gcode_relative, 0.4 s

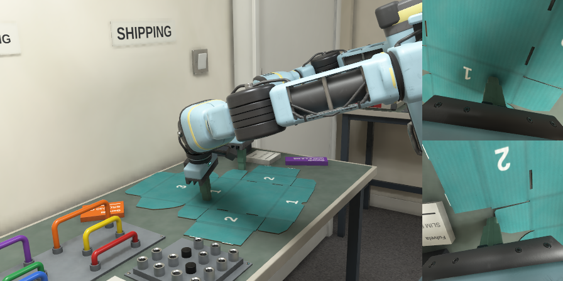R 585 -200 818, 0 0 -100, 0 100 0, 0. L 590 61 815, 1 -26 -97, 0 97 -26, 0. Base. Camera 104 1054 1265, 41 -87 -26, -91 -42 -4

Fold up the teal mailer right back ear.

T1 G91 G1 X-0.3 Y9.0 Z29.0 A0.0 B0.0 C0.0 S0.2
T2 G91 G1 X0.0 Y0.0 Z0.0 A0.0 B0.0 C0.0 S0.4
